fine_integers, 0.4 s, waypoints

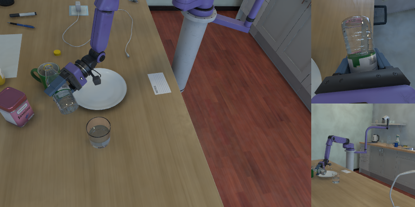R 613 -359 101, 91 -30 -29, 29 -5 96, 63. Camera 994 56 742, -61 -10 -78, -32 94 13
61273,-35880,10147,15575,11741,8285,6252

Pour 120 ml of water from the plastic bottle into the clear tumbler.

61244,-35860,10733,15758,11371,8857,5982
